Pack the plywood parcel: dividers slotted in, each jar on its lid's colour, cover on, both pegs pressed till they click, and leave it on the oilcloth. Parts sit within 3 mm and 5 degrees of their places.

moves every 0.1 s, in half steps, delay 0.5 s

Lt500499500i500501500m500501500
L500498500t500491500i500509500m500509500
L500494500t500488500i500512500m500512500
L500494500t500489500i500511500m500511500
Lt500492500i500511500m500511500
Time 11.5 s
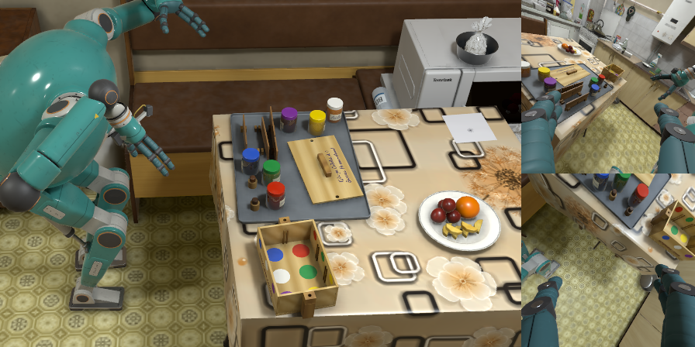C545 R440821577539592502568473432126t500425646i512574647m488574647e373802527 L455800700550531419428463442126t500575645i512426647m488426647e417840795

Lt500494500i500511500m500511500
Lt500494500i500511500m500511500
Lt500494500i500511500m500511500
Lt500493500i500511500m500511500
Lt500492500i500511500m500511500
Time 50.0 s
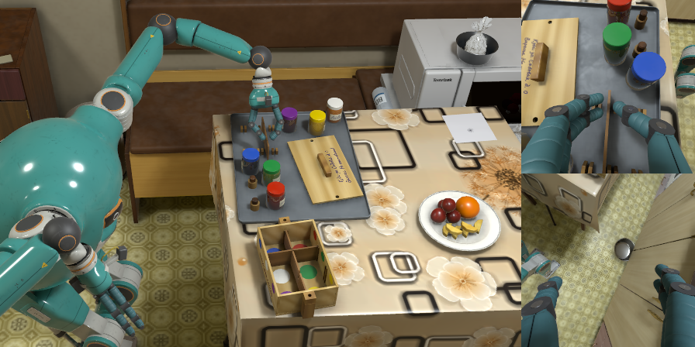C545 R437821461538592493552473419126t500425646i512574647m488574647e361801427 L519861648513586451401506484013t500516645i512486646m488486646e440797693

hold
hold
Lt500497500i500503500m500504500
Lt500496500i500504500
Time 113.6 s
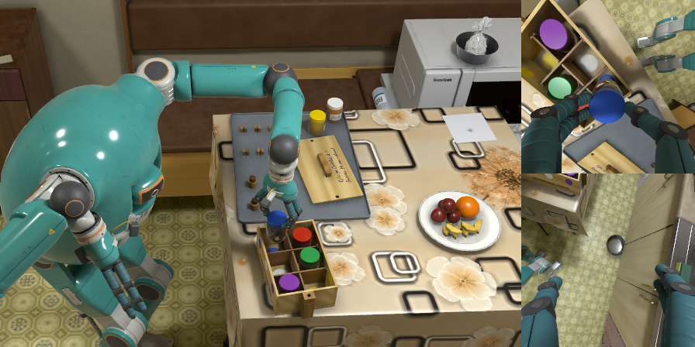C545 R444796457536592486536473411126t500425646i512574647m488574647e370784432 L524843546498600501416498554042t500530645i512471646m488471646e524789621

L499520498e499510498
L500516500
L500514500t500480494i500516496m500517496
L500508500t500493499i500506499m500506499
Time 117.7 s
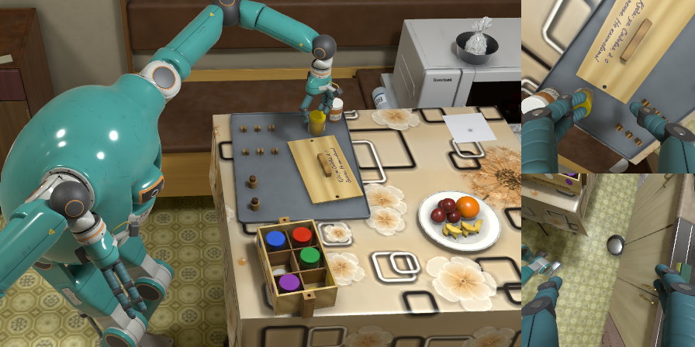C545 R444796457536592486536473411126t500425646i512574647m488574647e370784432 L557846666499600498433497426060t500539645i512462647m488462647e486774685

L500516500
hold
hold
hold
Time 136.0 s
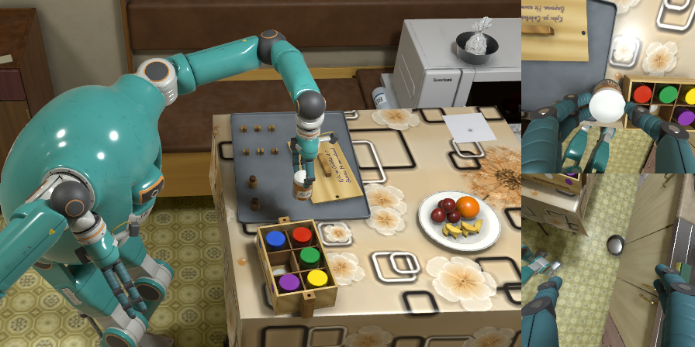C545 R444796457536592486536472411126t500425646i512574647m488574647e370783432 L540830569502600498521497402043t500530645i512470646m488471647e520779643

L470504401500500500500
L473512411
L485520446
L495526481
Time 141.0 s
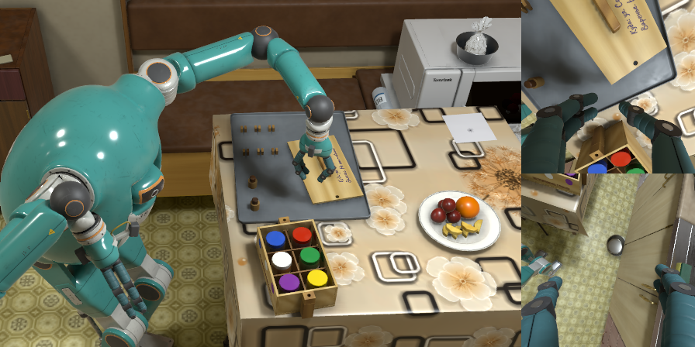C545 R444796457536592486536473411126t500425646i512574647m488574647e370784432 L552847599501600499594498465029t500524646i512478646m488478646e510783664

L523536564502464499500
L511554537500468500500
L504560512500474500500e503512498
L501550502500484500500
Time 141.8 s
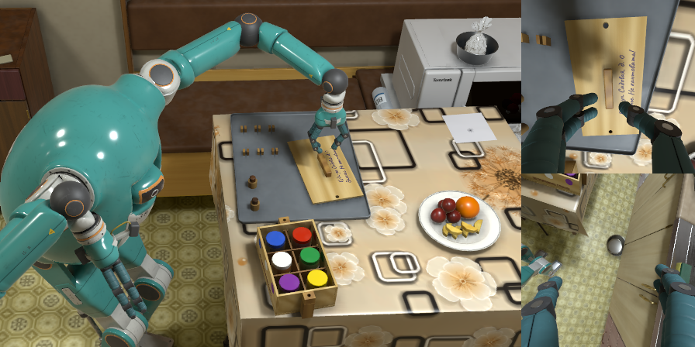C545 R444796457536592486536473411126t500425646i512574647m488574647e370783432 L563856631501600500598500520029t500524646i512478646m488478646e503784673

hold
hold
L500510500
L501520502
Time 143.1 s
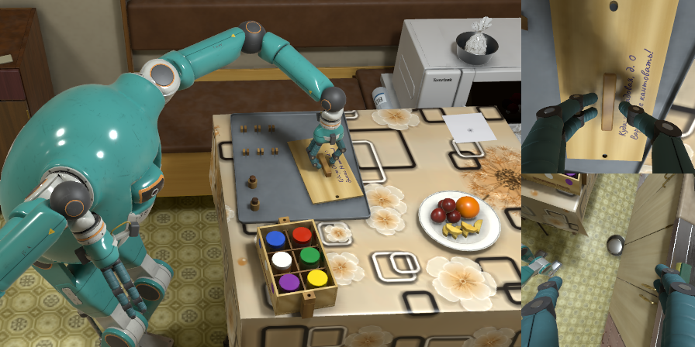C545 R444796457536592486536473411126t500425646i512574647m488574647e370783432 L563869631501600500597499524029t500524646i512478646m488478646e504788672

Lt500495500i500504500m500505500
Lt500495500i500504500m500505500
Lt500495500i500504500m500505500
Lt500500499i500504501m500500499
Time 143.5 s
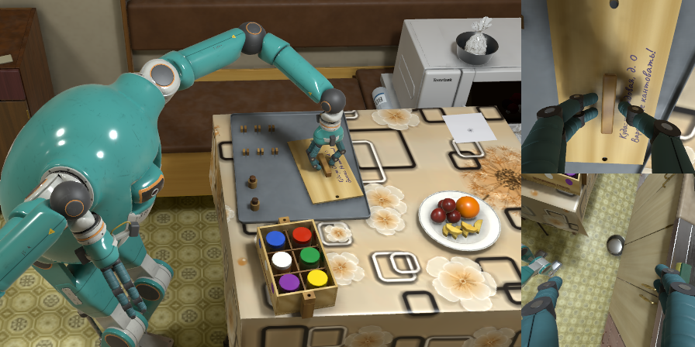C545 R444796457536592486536473411126t500425646i512574647m488574647e370783432 L563870631501600500597499524022t500520646i512480646m488481646e504788672

Lt500498499i500499500m500502499
Lt500488495i500507497m500509497
Lt500478490i500514494m500516494
L500496500t500473486i500519491m500521491
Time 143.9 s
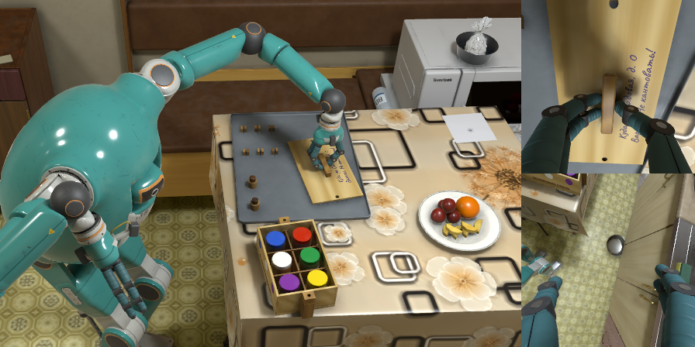C545 R444796457536592486536473411126t500425646i512574647m488574647e370783432 L563870631501600500597499524016t500517646i512484647m488484646e504788672

L500484500
L500470500t500476487
L500468500i500519492m500521491
L500472500
L500482500
hold
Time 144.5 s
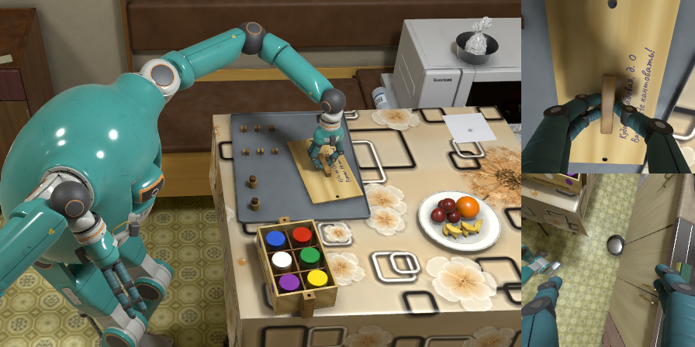C545 R444796457536592486536473411126t500425646i512574647m488574647e370783432 L563868631501600500597499524012t500514645i512485646m488485646e504788672

hold
L500476500
L499450498500502500500
L497434492500508500500
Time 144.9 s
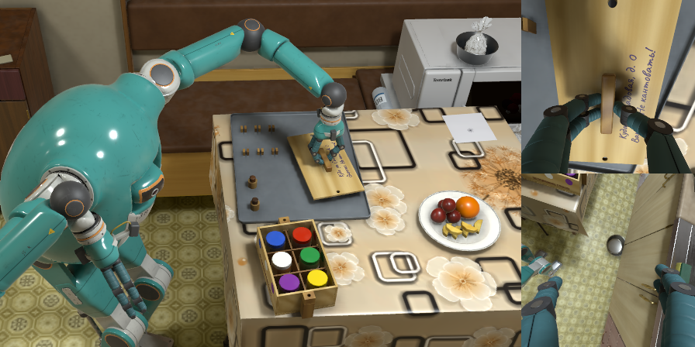C545 R444796457536592486536473411126t500425646i512574647m488574647e370783432 L563863631501600500597499524012t500514645i512485646m488485646e503786673

L496432485500516500500
L496444482500528500500
L495462481500536500500
L494472477500538500500
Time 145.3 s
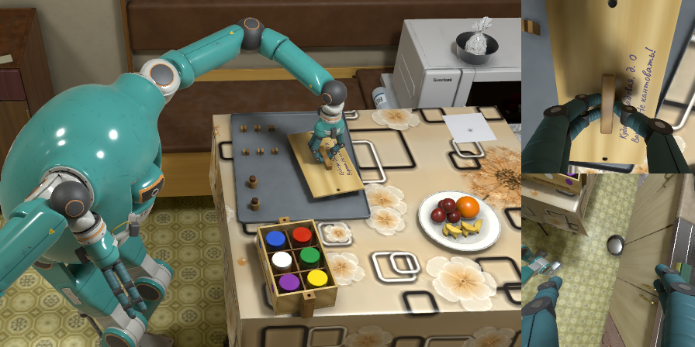C545 R444796457536592486536473411126t500425646i512574647m488574647e370783432 L563859631501600500597499524012t500514645i512485646m488485646e503784673

L495474474500538500500
L493478472500538500500
L491482469500538500500
L490486465501538502500
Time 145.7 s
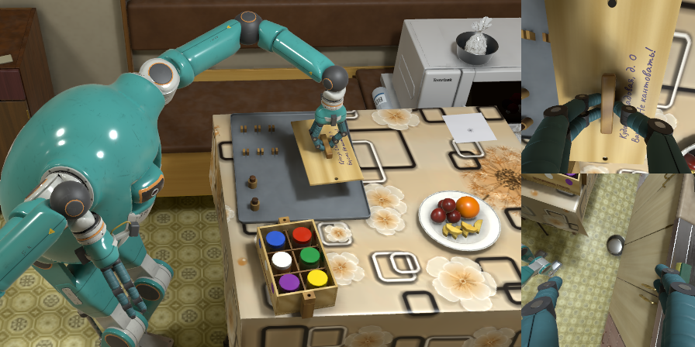C545 R444796457536592486536473411126t500425646i512574647m488574647e370783432 L562846628501600500600499505012t500514645i512485646m488485646e502780673

L490488462501538502500
L491492459500538500500e513498484
L489494457500538500500e515494480
L487496454498538501500
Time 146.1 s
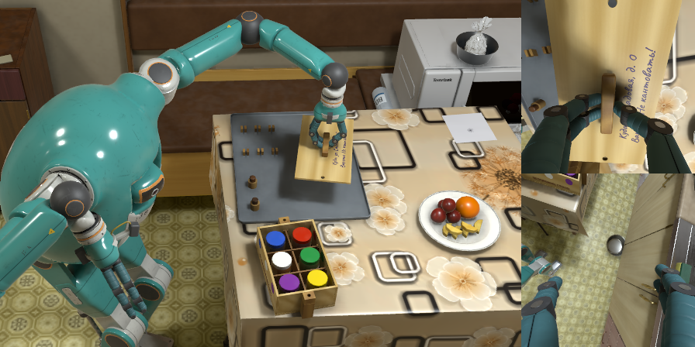C545 R444796457536592486536473411126t500425646i512574647m488574647e370783432 L560841621501600500597499475012t500514645i512485646m488485646e504780671

L487496452498538501500
L487502452500536500500
L487500452500536500500
L487498452500538500500
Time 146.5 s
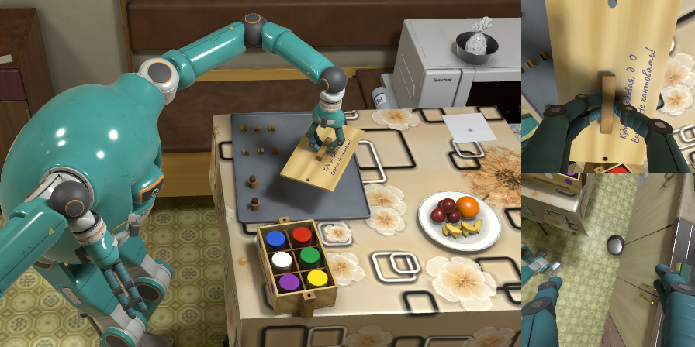C545 R444797457536592486536473411126t500425646i512574647m488574647e370784432 L559840614501600500588500452012t500514645i512485646m488485646e507780667

L488498453500538500500
L488498453500538500500
L487498452500538500500
L487498452500538500500
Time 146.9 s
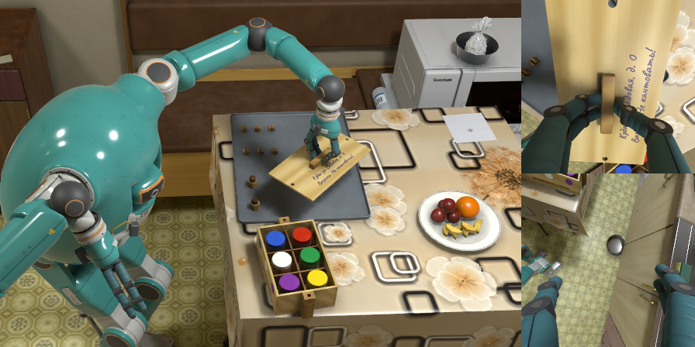C545 R444796457536592486536473411126t500425646i512574647m488574647e370783432 L555840602500600500568500426012t500514645i512485646m488485646e511781662

L488498453500538500500
L488498453500538500500
L487498452500538500500
L487500452500538500500
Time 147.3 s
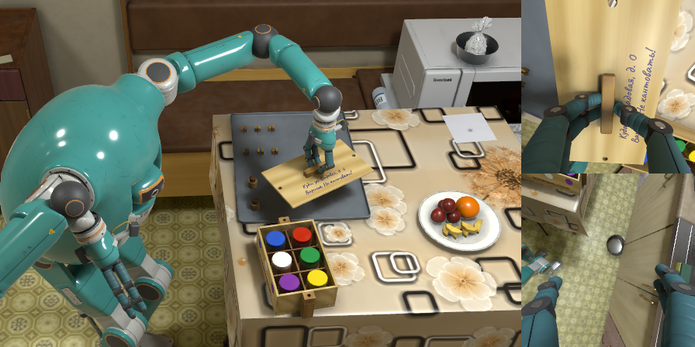C545 R444796457536592486536473411126t500425646i512574647m488574647e370783432 L552840591500600500543500410012t500514645i512485646m488485646e515782656

L487500452500538500500
L487498452500538500500
L488498453500538500500
L488498453500536500500
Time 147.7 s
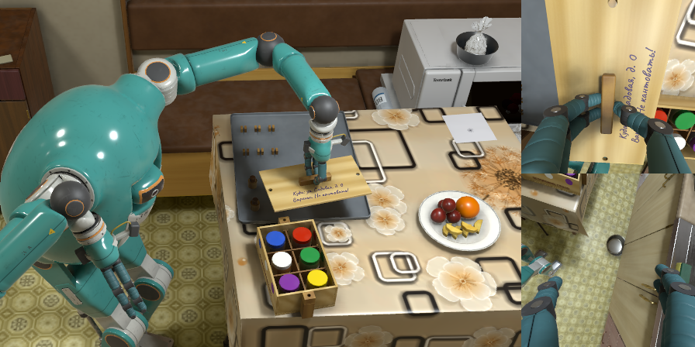C545 R444796457536592486536473411126t500425646i512574647m488574647e370783432 L550840580500600501515501401012t500514645i512485646m488485646e518784648

L487500452500536500500t500477488i500520491e511498459
L487500452500538500500e509496460
L488498453500538500500
L488496453500538500500
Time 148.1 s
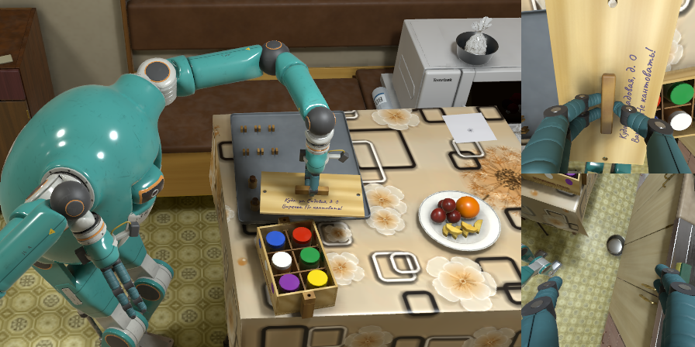C545 R444796457536592486536473411126t500425646i512574647m488574647e370783432 L547840571501600501489501401012t500514645i512485646m488485646e521785640

L487498452500538500500
L487500452500538500500
L487500454500538500500
L487498454500538500500
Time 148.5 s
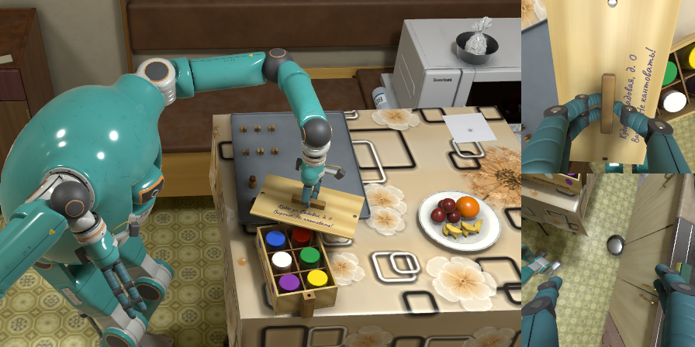C545 R444796457536592486536473411126t500425646i512574647m488574647e370784432 L544840560501600501461501408012t500514645i512485646m488485646e523785631

L488498453500538500500
L488500456500538500500
L489500460499538498500
L490500465499538498500
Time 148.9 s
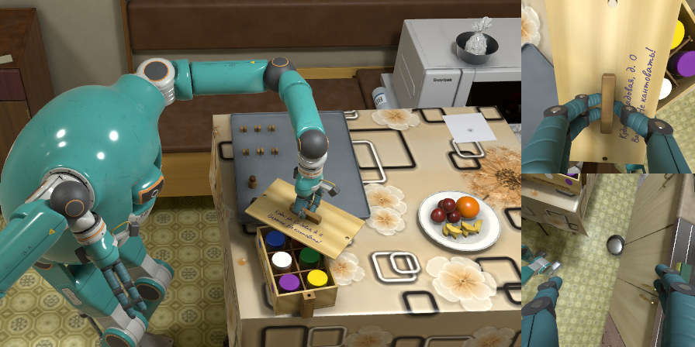C545 R444796457536592486536473411126t500425646i512574647m488574647e370784432 L542840550501600501436502423012t500514645i512485646m488485646e524786621

L492502468500538500500
L491512466500536500500
L491520466500532500500
L493522478500524500500
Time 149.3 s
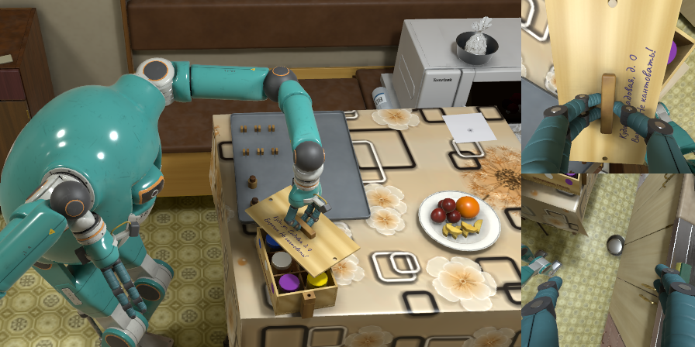C545 R444796457536592486536473411126t500425646i512574647m488574647e370784432 L539840539502600501414502448012t500514645i512485646m488485646e524786612

L498518491500514500500
L500518500
L501516502
hold
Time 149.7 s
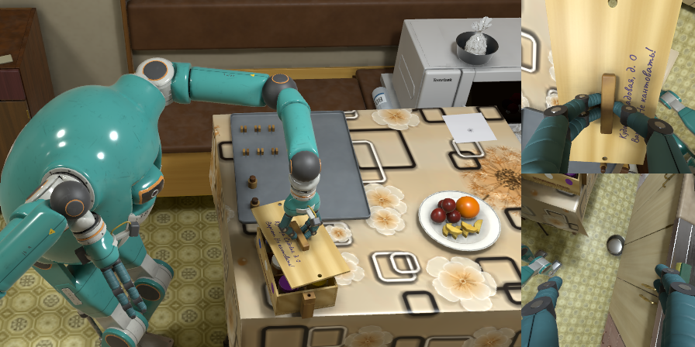C545 R444796457536592486536473411126t500425646i512574647m488574647e370784432 L537842532502600501404502471012t500514645i512485646m488485646e523788605

hold
hold
L499506498500502500500
L499510498
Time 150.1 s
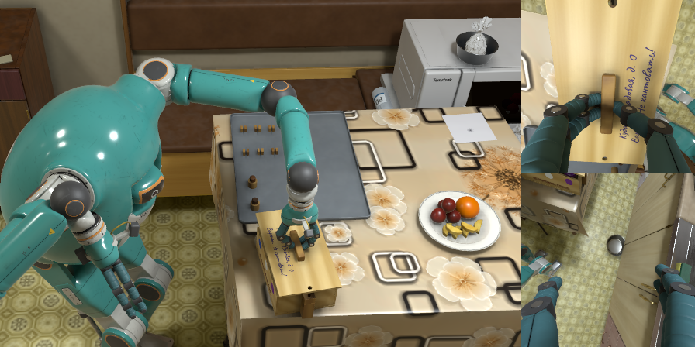C545 R444796457536592486536473411126t500425646i512574647m488574647e370784432 L536847530502600501402502480012t500514645i512485646m488485646e523790604

L499510498
L500506500
hold
hold
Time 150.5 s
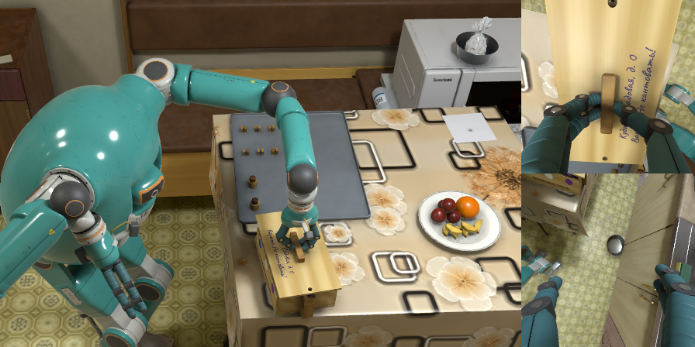C545 R444796457536592486536473411126t500425646i512574647m488574647e370784432 L537848530502600501402502480012t500514645i512485646m488485646e523790604

hold
L499500498
L499504498500498500500
L500508500
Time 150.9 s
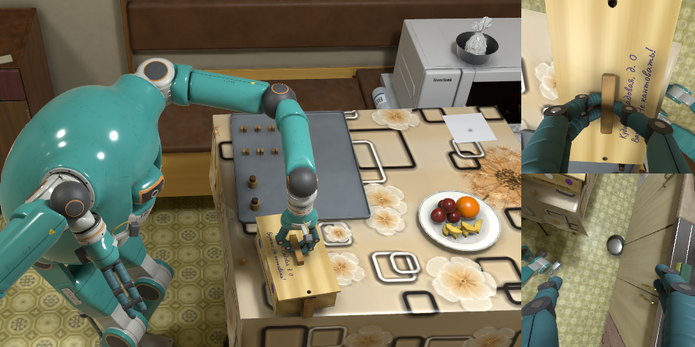C545 R444796457536592486536473411126t500425646i512574647m488574647e370784432 L536850530502600501402502480012t500514645i512485646m488485646e523791604

L500508500
L500504500
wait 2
L500500500t500488495i500511496m500511496
Lt500499500i500501500m500501500
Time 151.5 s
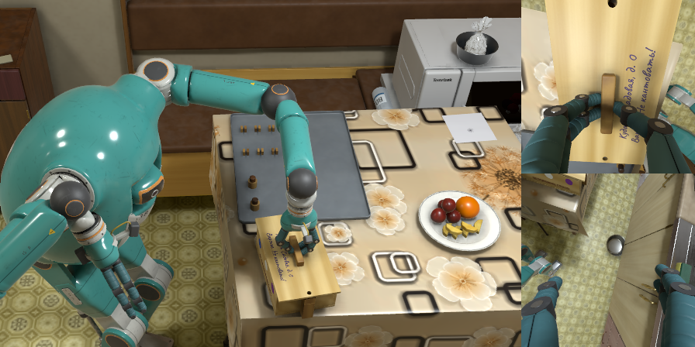C545 R444796457536592486536473411126t500425646i512574647m488574647e370784432 L536851530502600501402502480012t500514645i512485646m488485646e523792603

Lt500501500i500499500m500499500
Lt500502500i500497500m500497500
Lt500502500i500497500
Lm500498500
Li500500499
Lt500502500i500501500
Li500500501
Lt500502500i500499501
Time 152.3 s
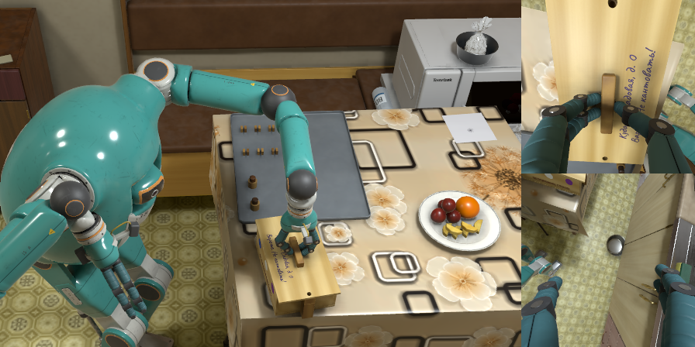C545 R444796457536592486536473411126t500425646i512574647m488574647e370784432 L536851530502600501402502479019t500517646i512481646m488482647e523792603

hold
Lt500501500
hold
L500488500
L500466500
L500452500
L498452501
L498466501
L500484500
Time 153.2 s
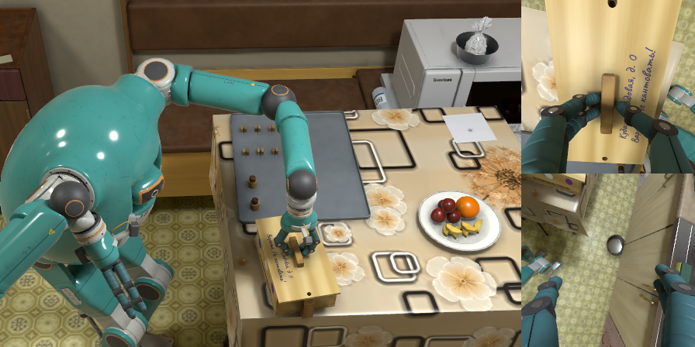C545 R444796457536592486536473411126t500425646i512574647m488574647e370784432 L536850530502600501402502480022t500520646i512481647m488481647e523792603

hold
hold
B500497500
B500491499
